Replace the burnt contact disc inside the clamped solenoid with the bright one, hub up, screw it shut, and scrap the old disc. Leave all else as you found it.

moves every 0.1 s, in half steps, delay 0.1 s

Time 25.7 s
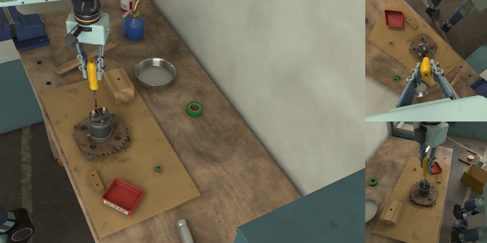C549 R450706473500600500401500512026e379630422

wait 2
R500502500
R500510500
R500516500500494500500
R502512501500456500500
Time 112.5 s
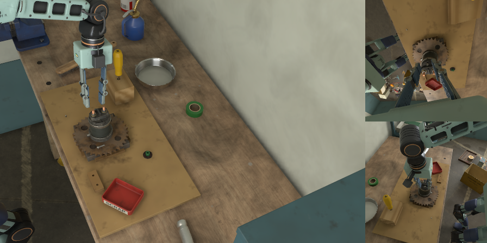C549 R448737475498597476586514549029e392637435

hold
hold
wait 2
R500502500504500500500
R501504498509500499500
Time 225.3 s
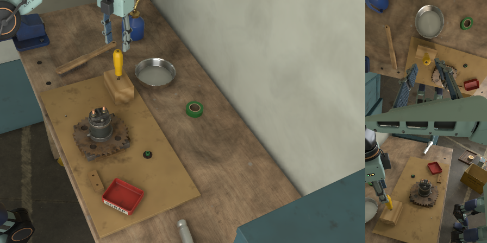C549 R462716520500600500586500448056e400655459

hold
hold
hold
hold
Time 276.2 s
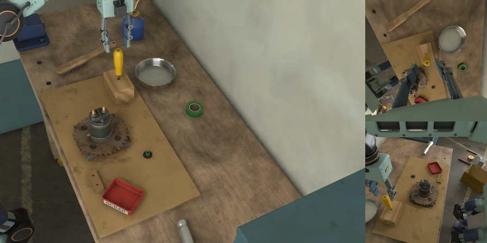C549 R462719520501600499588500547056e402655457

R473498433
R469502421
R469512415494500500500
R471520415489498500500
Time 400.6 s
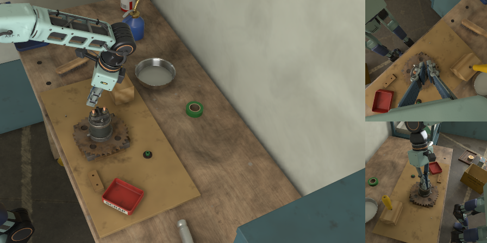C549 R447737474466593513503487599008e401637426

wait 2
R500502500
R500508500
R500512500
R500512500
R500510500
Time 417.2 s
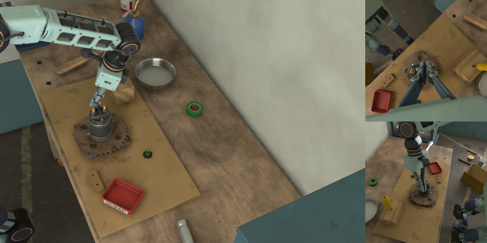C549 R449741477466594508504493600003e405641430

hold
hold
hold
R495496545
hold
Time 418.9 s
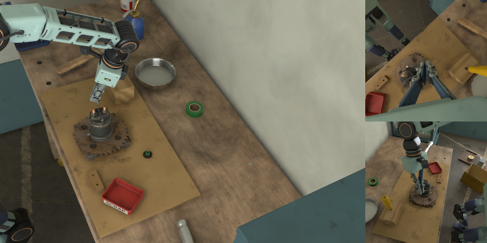C549 R448741482466593512503488599003e405641430

R499500497
hold
R501500498
hold
hold
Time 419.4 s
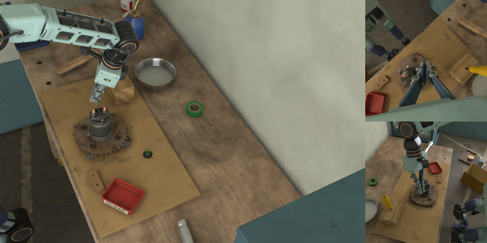C549 R448741481466593512503488599003e405641430

R508490507500514500500
R517482516498528499500
R526480515497538497500
R530484512495542496500
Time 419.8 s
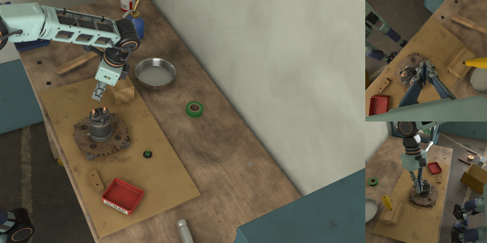C549 R451738483468593516516489598003e404640430

R532490506490542492500
R532500500487540490500
R531504497486540492500
R532504495486542492500
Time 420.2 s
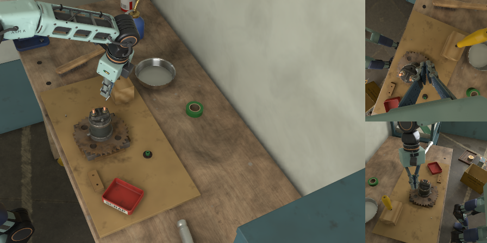C549 R458737484479596517546494589003e402640430

R531504497485542490500
R529504497485542490500
R531504497484544491500
R532504495484542491500
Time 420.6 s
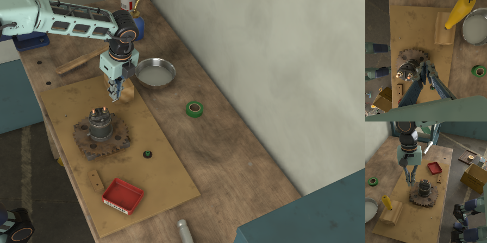C549 R465738483490599512572499570003e401640433

R532504495485542490500
R530504495487542490500e496512531
R531508493490544492500
R532514491494544493500
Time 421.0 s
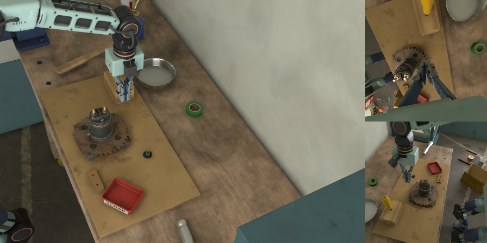C549 R471739482498600503590500544003e400642438

R530520484498544495500
R529526481502546494500
R529528481504546495500
R530526479504544495500
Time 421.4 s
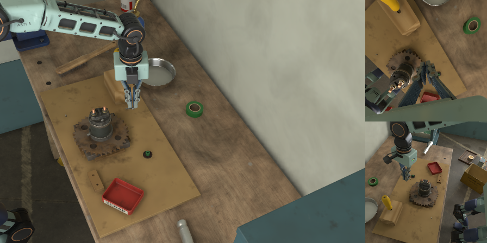C549 R478743479503600503599497510003e402644441

R529526481506544496500
R530526479507546494500
R532528480505546493500
R529526481504544495500
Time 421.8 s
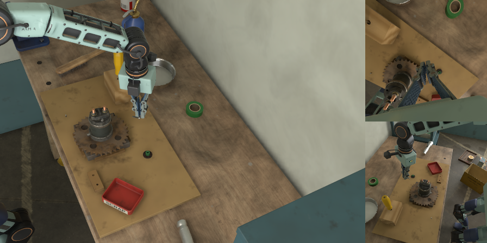C549 R485749475507600505597494476003e404646442

R528528483504544495500
R526532482504542495500
R518548488503532497500
R510558491501520498500e515524523
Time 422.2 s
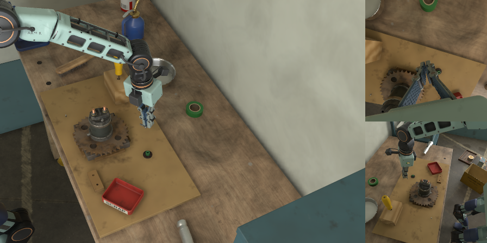C549 R491756471512599505584493446003e407649444

R505552493498510499500
R501538496500506500500
R501524498501504498500
R499518497500504500500
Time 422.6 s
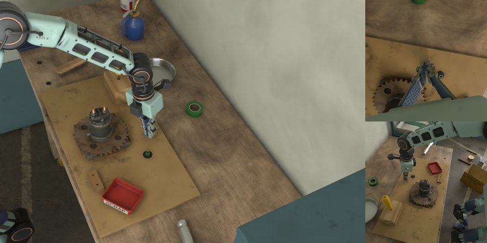C549 R492766470512599504579493440003e410653448

hold
R500502500
hold
hold
hold
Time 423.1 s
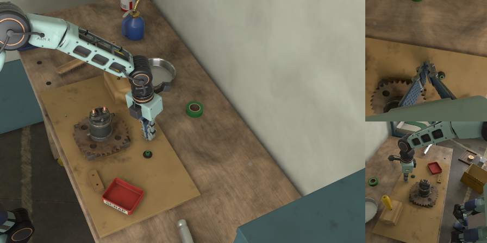C549 R492768470512599504579493439003e410654449

R500502500
hold
R500504500
hold
R500502500
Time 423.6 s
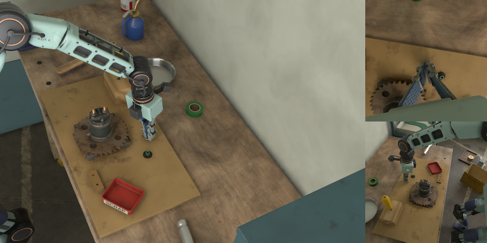C549 R492769470512599504579493439003e410654449

R500502500
R500504500
R500504500
R500504500
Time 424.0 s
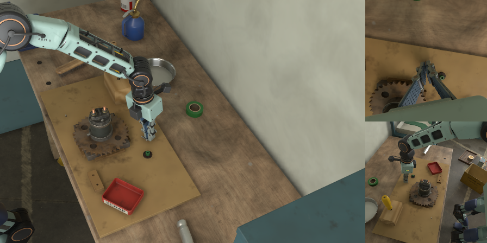C549 R492769470512599504579493439003e411654449

hold
R500502500
R500502500
R500504500
R500504500
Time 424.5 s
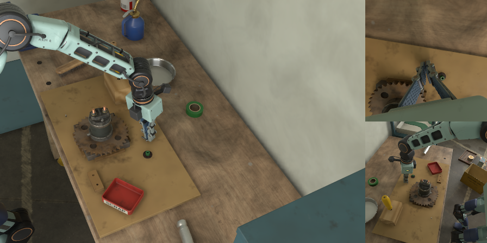C549 R492770470512599504579493439003e411655449

R500504500
R500500500
hold
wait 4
R500500500500500500510
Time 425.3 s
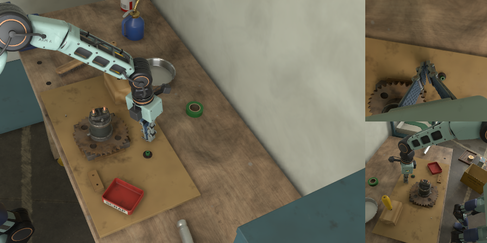C549 R492770470512599504579493439003e411655449

R500500500500500500506
hold
hold
hold
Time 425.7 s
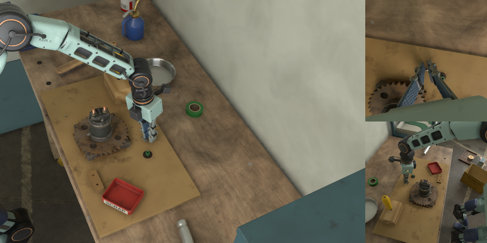C549 R492770470512599504579493439012e411655449

hold
hold
hold
hold
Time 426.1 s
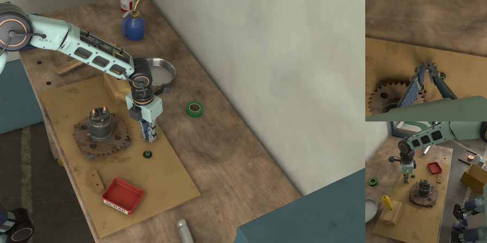C549 R492770470512599504579493439012e411655449

R503488503500500500512
R504474506
R502470505
R503474503
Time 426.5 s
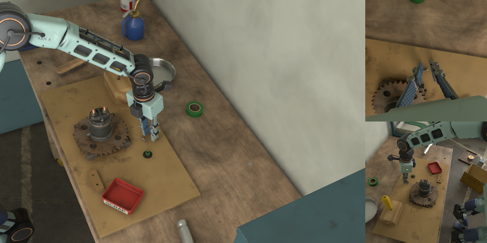C549 R492767471512599504579493439024e410654449

R502484501
hold
hold
hold
R501498498502486501500
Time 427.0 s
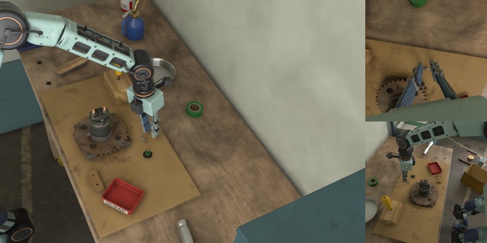C549 R492764471512599504579493439024e409653448

R500496496504474500500
R499494491506466500500
R497492492507464503500
R497494492507464505500
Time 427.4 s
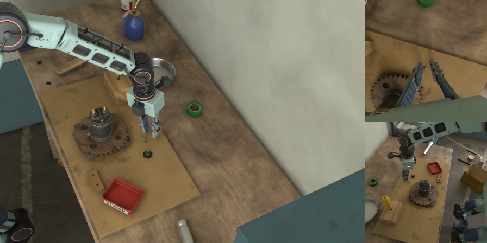C549 R492763470511599508588494452024e411651444

R498494493507462503500
R499492491507462503500
R499492491506464502500
R498494493506464502500
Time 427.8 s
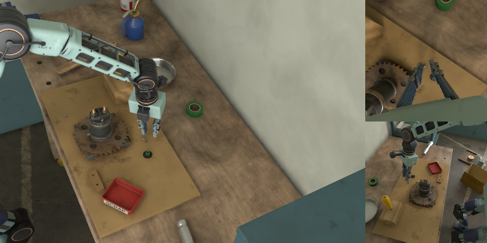C549 R492761468505599516598498479024e414650437

R498494495507462503500
R498498495513464505500
R499500497517468507500
R501502498519472507500e531518476
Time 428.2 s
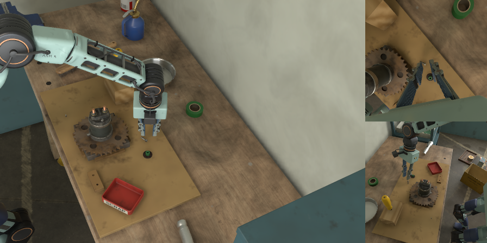C549 R491760467498597522600501506024e419651431

R498506499520472510500
R498508499520472510500
R500506500520472510500
R500504500522470511500
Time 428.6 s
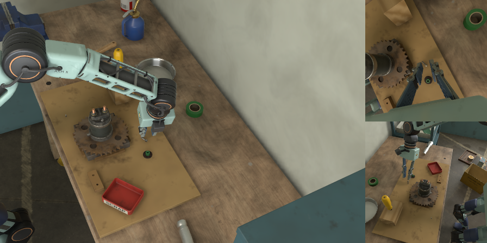C549 R491761466486593534596505528024e426655425

R498506499522470511500
R499506497522470511500
R498506499522472511500
R500506500522472511500
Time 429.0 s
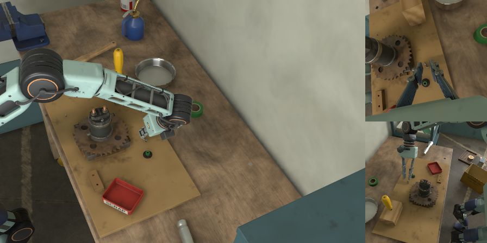C549 R491762466470585543586505550024e435665419

R500506500522472511500
R498508499520472510500
R498510499518474509500
R498518499513482505500
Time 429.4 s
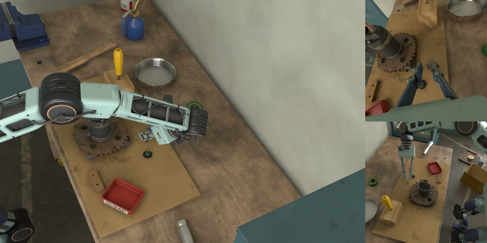C549 R491763466453575547573503568024e444678416

R500524500507492503500
R499516502
hold
hold
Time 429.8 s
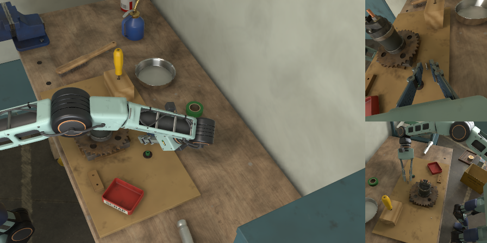C549 R491767466447570547567500575024e448687415

R500500500500500500494
R500504500
R498508499
R498508499
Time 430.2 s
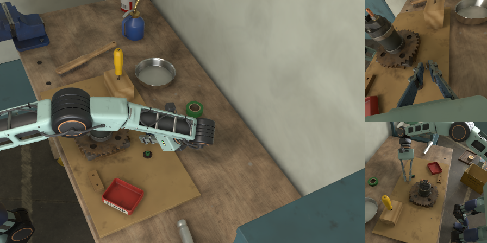C549 R491768466447570547567500574018e448687415

R500508500
R500506500
R499504502
R499504502
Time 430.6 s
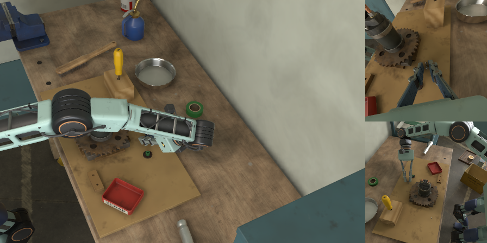C549 R490769466447570547567500574018e448688415

R500504500
R500504500
R500500500
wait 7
R501500498498498499500
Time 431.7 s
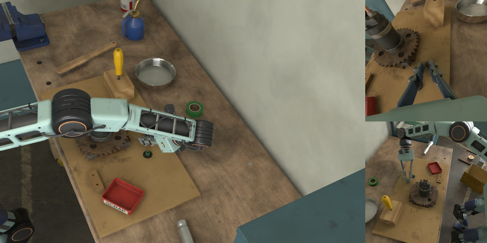C549 R490770466447570547567500574018e448688415

hold
R503502499
hold
hold
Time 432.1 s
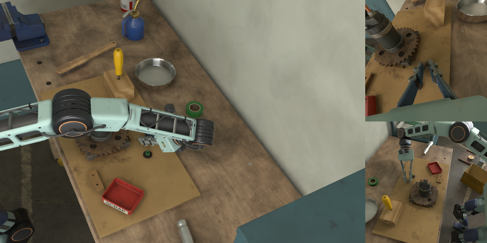C549 R491770466447571546566500575018e448688416

R500500500
hold
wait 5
R503500499
R503500499500502500500
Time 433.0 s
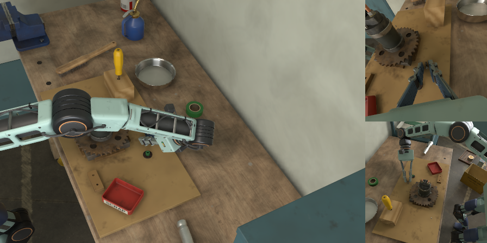C549 R491770466447571546566500575018e448688416

R503500499
R503500497
R503500499
hold
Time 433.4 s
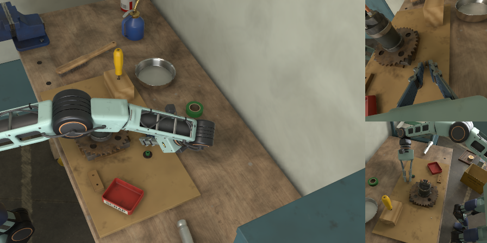C549 R491769466447571547567500574018e448689415

hold
R500500500502500501482
hold
R500500500
hold
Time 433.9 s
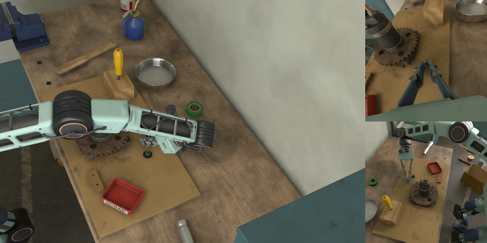C549 R491770465447570547567500574011e448689415

hold
hold
hold
hold
R499478502
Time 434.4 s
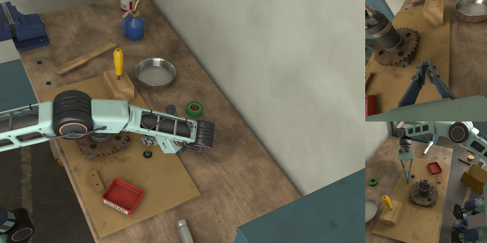C549 R491769466447570547567500574008e448689415

R496458505499500497500
R491446512492502493500
R484448517485504488500
R480454524480508481500
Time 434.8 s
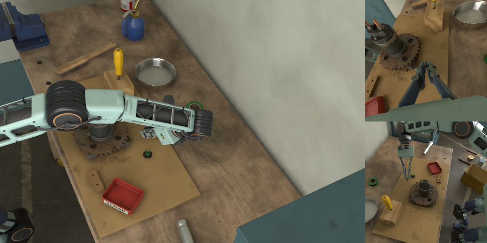C549 R490761467450574546568500574008e446682416

R474460526475510477500
R472460528473510476500
R474462528473508476500
R474464528475508477500
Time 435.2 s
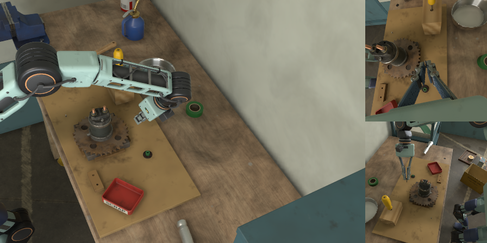C549 R484752473467588534573501568007e432661422

R473462530475510477500
R474462528473510476500
R470464527473510476500
R466468521472510478500
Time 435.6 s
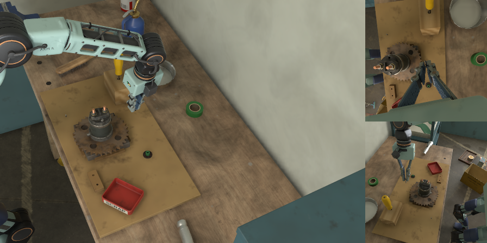C549 R478744480486597517578500563007e416648430

R462472515471508480500
R460476510471508482500
R456480508471510482500
R455480506469510481500
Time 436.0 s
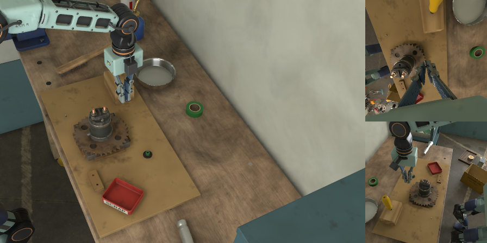C549 R470738482502600497582501557007e402642436

R455480506469508481500
R455480506471508482500
R455480504471510482500
R456482502469510481500
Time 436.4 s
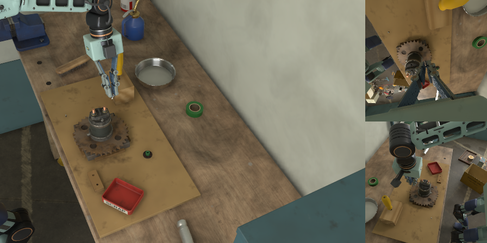C549 R460734484515596475586500551007e392640442

R460486499469510481500
R465494486471506482500
R471504471472502484500e470508527
R480510468477502489500
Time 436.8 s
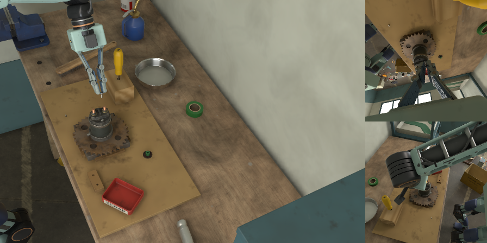C549 R451732482526585453589498546007e385641448

R488512476483500493500
R495514485491500496500
R498514493
R499510497
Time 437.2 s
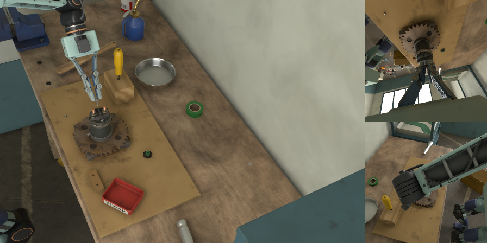C549 R449734477530578444589499546007e382642452

hold
hold
hold
R499502502
R499508502
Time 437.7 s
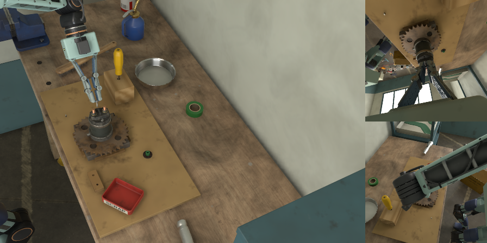C549 R449735477530578445589499546007e382643452

R499510502
R499512502
R499510502
R498510499
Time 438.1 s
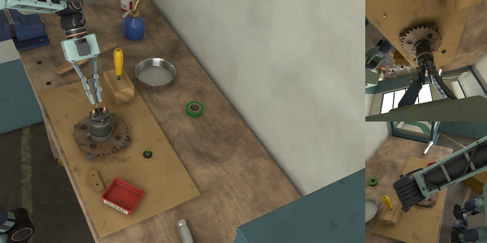C549 R449737477530578445589499546007e382643453

R498508499
R500504500
hold
hold
hold
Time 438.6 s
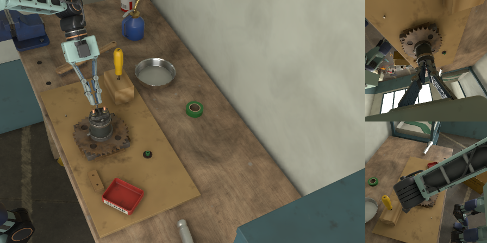C549 R449739477530578445589499546007e382644453

hold
R501500498
R501502498
hold
R500504500
hold
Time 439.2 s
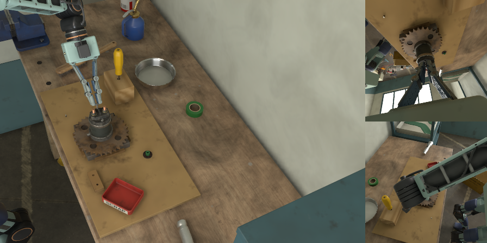C549 R449739477530578445589499546007e382644453

R500504500
R500504500
R500504500
R500504500
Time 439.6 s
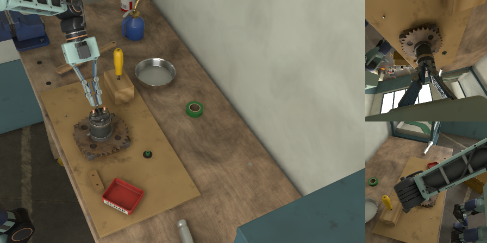C549 R449740477530578445589499546007e383644454

R498504499
R498504499
R500504500
R502506501
